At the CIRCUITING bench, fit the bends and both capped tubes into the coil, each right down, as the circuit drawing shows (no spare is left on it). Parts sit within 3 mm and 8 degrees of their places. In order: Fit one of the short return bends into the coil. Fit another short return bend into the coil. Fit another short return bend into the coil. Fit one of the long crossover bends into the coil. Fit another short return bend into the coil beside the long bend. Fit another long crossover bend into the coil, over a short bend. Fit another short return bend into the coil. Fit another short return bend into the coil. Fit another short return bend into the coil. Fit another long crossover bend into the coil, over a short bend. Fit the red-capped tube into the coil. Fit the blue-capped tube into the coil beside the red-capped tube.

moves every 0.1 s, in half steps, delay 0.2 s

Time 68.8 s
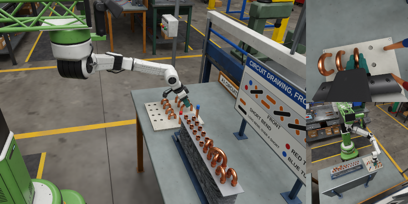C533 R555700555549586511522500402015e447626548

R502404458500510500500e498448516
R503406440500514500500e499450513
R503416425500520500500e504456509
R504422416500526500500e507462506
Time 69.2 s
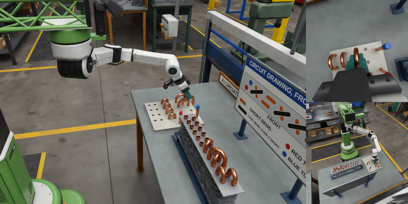C533 R556682550549586510519500402015e446616552

R503430410500528500500e514464503
R503436405498528501500e516488497
R504442401498528501500e521506493
R503448399500528500500e529498492
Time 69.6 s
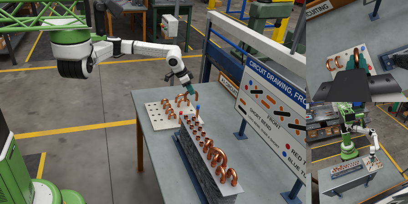C533 R556665533550586501502501400015e447607553

R504452396500528500500e534480494
R505454394500528500500e543492488
R502458393500528500500e545510483
R502462391499526498500
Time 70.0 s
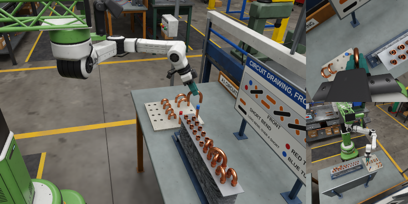C533 R557654511549587491481500402015e453605552

R502464391500526500500
R503468390500528500500
R503472388500528500500e563484469
R503478388500528500500e562482467
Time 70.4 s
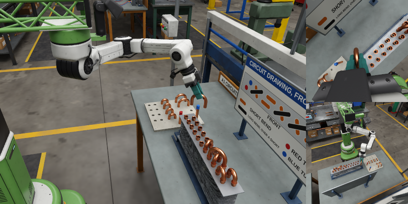C533 R557645488547586481462500407015e464605547

R502482386498528501500e565490459
R502488386498526501500e566492455
R502494386499526498500e564494451
R501502389499526498500
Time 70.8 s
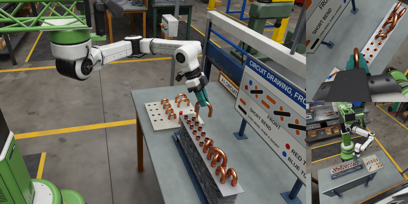C533 R558640464541587472444500417015e478602540

R500516393500522500500
R502530402500514500500
R500542428500508500500e536520457
R500546459e518520475
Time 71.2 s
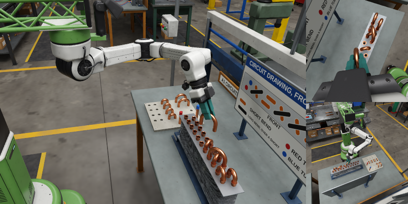C533 R558641440536587465429500429015e491603528

R501536482e506518489
R500524494e499514498
R500512500e498508501
R500506500e497504503
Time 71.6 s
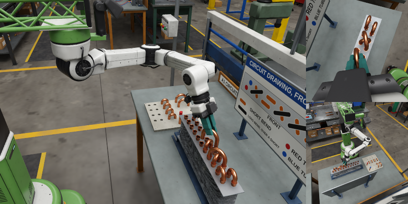C533 R558650429534587464427500432015e497607522

hold
hold
hold
R498508501498500501500
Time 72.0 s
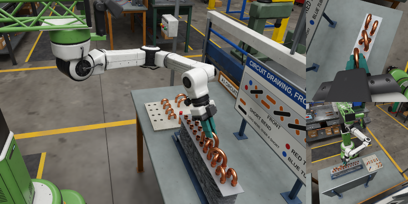C533 R558652429534586463427500432015e497608521

R498516501
R500518500498500501500
R500518500
R500518500
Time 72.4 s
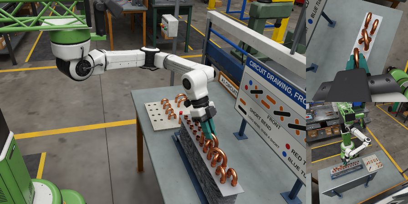C533 R558654429534586463427499432015e496609522

R500518500
R500510500
hold
hold
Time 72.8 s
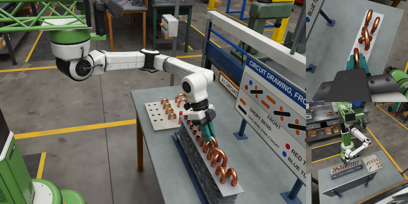C533 R558657429534586462427499432015e495612522

R498508501500500500510
R498508501501500502507
hold
R500506500
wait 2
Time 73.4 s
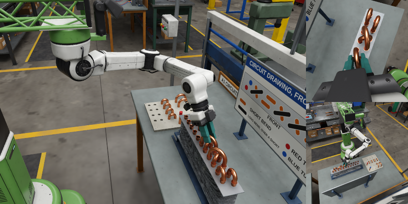C533 R558658429533586462427498432025e495612521

hold
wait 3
R499482498
R500462500
R498454505e501470508
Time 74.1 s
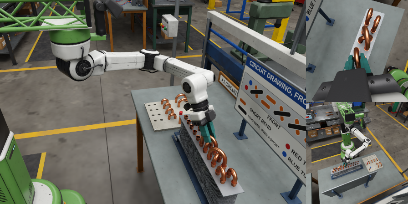C533 R558658429533587463427498432022e495612521

R495458513500500500507e497470512
R486470539500498500500e476482532
R476484567500496500500e453496553
R469500591500488500500e434506565
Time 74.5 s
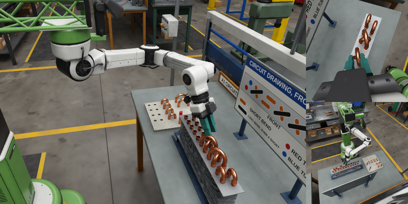C533 R557649431533586463427499432022e496607523

R467510601500478500500e422510568
R466518604501472502500e420510562
R466522604501468502500e416512557
R466526604501468502500e416512548
